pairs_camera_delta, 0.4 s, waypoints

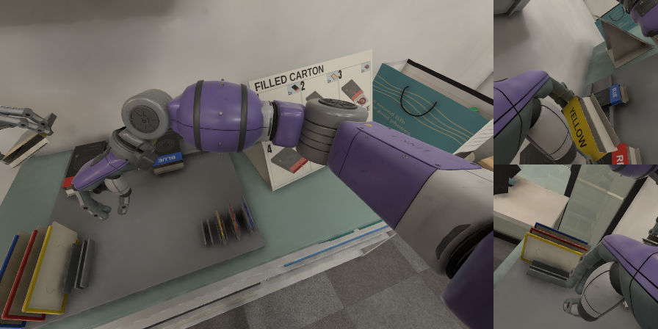R -268 91 395, -9 81 58, -97 6 -24, 14, tips 15 33 124, 24 61 125, 6 61 125, -10 40 66. L -486 -44 431, 27 45 85, -73 67 -12, 85, tips 15 2 125, 23 -99 126, 7 -97 125, -10 -43 56. Base. Head -19 49. Camera 488, 0 -65 -76

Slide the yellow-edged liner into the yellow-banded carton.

R: position x=-1 y=+0 z=+0 rotation rx=+0.0 ry=+0.0 rz=+0.0 grip=+1 thumb thumb_x=+0 thumb_y=-1 thumb_z=+0 index index_x=+0 index_y=+1 index_z=+0 middle middle_x=+0 middle_y=+1 middle_z=+0 ring ring_x=+0 ring_y=+0 ring_z=+0 | L: position x=+0 y=+1 z=+1 rotation rx=+0.0 ry=+0.0 rz=+0.0 grip=-14 thumb thumb_x=+0 thumb_y=-7 thumb_z=+1 index index_x=+0 index_y=+3 index_z=+1 middle middle_x=+0 middle_y=+3 middle_z=+0 ring ring_x=+0 ring_y=+1 ring_z=+0 | base forward=+0 left=+64 turn_left=+0.0 | head pan=+0.0 tilt=-0.5
